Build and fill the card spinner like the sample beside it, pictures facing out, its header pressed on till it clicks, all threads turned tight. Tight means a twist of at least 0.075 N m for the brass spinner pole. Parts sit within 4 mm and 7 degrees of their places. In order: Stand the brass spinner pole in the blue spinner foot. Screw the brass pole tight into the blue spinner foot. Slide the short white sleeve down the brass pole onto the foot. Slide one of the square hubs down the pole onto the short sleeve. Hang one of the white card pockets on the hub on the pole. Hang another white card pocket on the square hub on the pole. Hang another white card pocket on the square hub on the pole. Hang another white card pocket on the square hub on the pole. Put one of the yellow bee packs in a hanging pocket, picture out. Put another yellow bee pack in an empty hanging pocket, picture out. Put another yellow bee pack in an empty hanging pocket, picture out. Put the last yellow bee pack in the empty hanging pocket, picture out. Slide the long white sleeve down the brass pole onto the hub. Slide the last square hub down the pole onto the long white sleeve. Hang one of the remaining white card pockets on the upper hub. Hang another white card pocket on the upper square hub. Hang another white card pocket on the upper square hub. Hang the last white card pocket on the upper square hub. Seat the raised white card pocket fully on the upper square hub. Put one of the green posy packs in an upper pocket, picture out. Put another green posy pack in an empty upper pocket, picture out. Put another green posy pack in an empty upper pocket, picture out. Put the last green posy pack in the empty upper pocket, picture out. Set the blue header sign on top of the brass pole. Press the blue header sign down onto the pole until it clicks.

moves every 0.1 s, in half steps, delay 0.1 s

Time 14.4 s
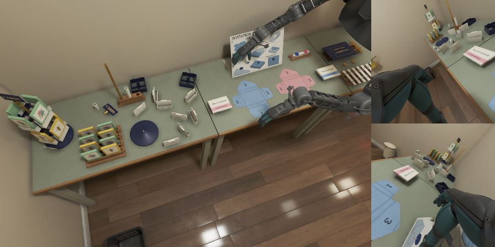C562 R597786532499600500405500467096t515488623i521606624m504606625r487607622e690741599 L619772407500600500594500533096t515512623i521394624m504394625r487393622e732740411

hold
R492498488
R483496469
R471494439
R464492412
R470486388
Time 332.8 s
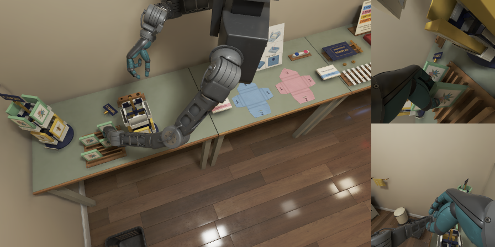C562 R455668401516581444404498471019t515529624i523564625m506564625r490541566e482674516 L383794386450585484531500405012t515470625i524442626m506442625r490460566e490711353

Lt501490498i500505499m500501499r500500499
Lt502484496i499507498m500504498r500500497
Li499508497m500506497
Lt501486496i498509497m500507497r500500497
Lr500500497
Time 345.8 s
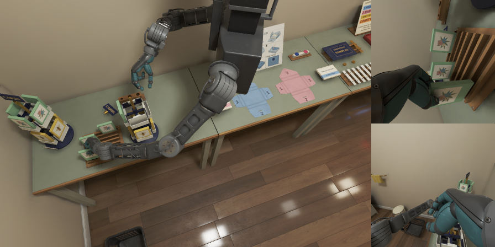C562 R455687401516581444404498471019t515529624i523564625m506564625r490541566e482693516 L361785364429567476532500405009t515466625i524443626m506442625r490458557e485723347

R500464500e500466500 L499464498e498462499
R500454500e500454500 L499454498499500498500e499456498
R500444500e498448499 L500444500e500452492
R500448500e498452499 L500446500e502454493
R500454500e499456498 L500452500e501456498
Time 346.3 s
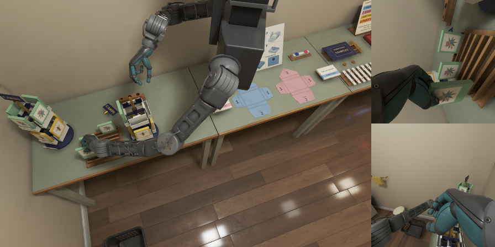C562 R455676401516581443404498471019t515529624i523564625m506564625r490541566e482684516 L361774364430567476532500405009t515466625i524443626m506442625r490458557e484713346

R500460500e500458500 L501460502e501458502
R500458500e500458500 L500458500e500456500
R500456500e500458500 L500456500e500456500
R500458500e500458500 L500456500e500456500
R500458500e500456500 L500458500e500456500
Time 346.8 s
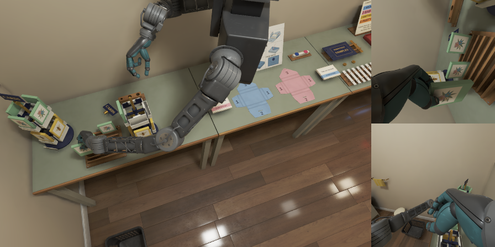C562 R455665401516581443404498471019t515529624i523564625m506564625r490541566e482673516 L361763364430567476532500405009t515466625i524443626m506442625r490458557e485702346

R500458500e500458500 L500458500e500458500
R500458500e500458500 L499458498e500458500
R500460500e500460500 L500460500e501458502
R500466500e501462502 L500466500e498460507
R500478500e503472503 L500476500e498470509
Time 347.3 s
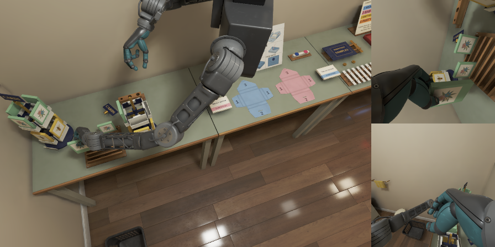C562 R455654401516581444404498471019t515529624i523564625m506564625r490541566e482662516 L361753364430567476532500405009t515466625i524443626m506442625r490458557e484691346

Le500486506
L500500500
hold
hold
hold
R500498500 L521494501501502502500
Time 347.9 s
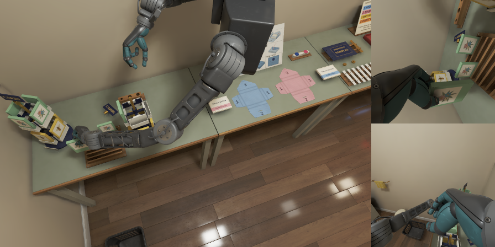C562 R455653401516581444404498471019t515529624i523564625m506564625r490541566e482658517 L361751364430567476532500405009t515466625i524443626m506442625r490458557e484687347

L546490502499504502500
L581486499498506501500
L602476503499508502500e576462399
L619468505499506502500
L622466508499504502500
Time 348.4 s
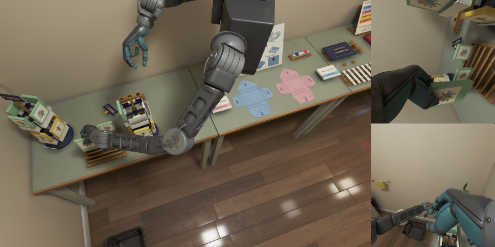C562 R455653401516581444404498471019t515529624i523564625m506564625r490541566e482658516 L374748365428566478529499404009t515466625i524443626m506442625r490458557e496684332

L611464511
L597466515502502499500
L586464518
L580464520
L580462522500496500500
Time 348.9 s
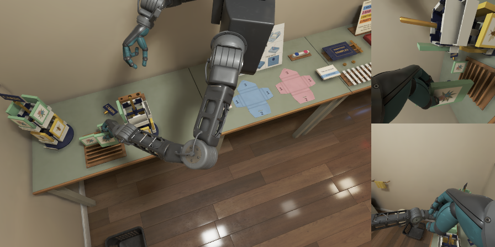C562 R455653401516581443404498471019t515529624i523564625m506564625r490541566e482658517 L401739368427565480526499403009t515466625i524443626m506442625r490458557e514672316

L585460529500494500500
L594454541500492500500e599538506
L595452551501492498500e599550521
L591454562501488498500e593562537
L576462566502488499500e573564547
